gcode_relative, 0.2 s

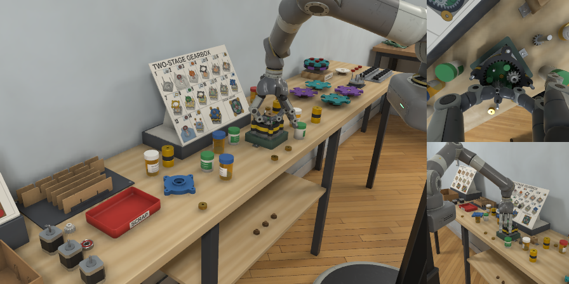R 510 -231 88, 3 1 -100, -94 -35 -3, 6, tips 0 -16 158, 30 106 172, 0 12 160, -30 97 176. Base. Camera 528 1116 647, 12 -89 -44, -99 -15 1

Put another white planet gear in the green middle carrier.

G91 G1 X0.0 Y0.0 Z0.0 A0.0 B0.0 C0.0 S0.1
M100 (thumb) 0.0 -1.7 1.0
M100 (middle) 0.0 2.9 1.7
